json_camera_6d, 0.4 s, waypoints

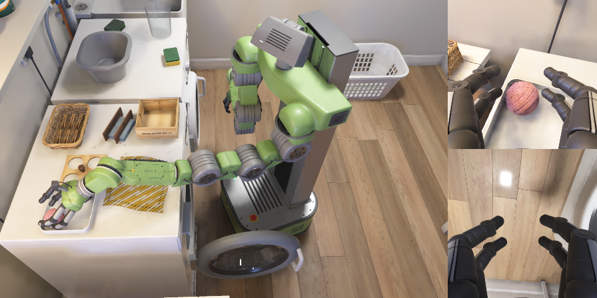R 60 -237 2064, -1 58 81, -98 15 -12, 50, tips 18 -33 146, 18 33 147, -18 33 147, -18 -33 146. L -541 195 1093, -83 50 24, -29 -76 59, 61, tips 18 38 147, 18 -39 147, -18 -39 147, -18 39 147. Base. Camera 1914, 0 -61 -79
{"right": {"position": [0.060, -0.237, 2.064], "rotation": [0.193, 0.798, -0.571, -0.981, 0.152, -0.119], "gripper": 0.050, "thumb": [0.018, -0.033, 0.146], "index": [0.018, 0.033, 0.147], "middle": [-0.018, 0.033, 0.147], "ring": [-0.018, -0.033, 0.146]}, "left": {"position": [-0.541, 0.195, 1.093], "rotation": [-0.479, -0.415, -0.774, -0.289, -0.758, 0.585], "gripper": 0.061, "thumb": [0.018, 0.038, 0.147], "index": [0.018, -0.039, 0.147], "middle": [-0.018, -0.039, 0.147], "ring": [-0.018, 0.039, 0.147]}, "base": [0.000, 0.000, 0.000]}

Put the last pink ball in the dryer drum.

{"right": {"position": [0.060, -0.237, 2.064], "rotation": [0.193, 0.797, -0.572, -0.981, 0.151, -0.119], "gripper": 0.051, "thumb": [0.018, -0.034, 0.146], "index": [0.018, 0.033, 0.147], "middle": [-0.018, 0.033, 0.147], "ring": [-0.018, -0.034, 0.147]}, "left": {"position": [-0.546, 0.208, 1.104], "rotation": [-0.478, -0.415, -0.774, -0.289, -0.758, 0.585], "gripper": 0.044, "thumb": [0.018, 0.030, 0.147], "index": [0.018, -0.028, 0.147], "middle": [-0.018, -0.034, 0.147], "ring": [-0.018, 0.035, 0.147]}, "base": [0.000, 0.000, 0.000]}
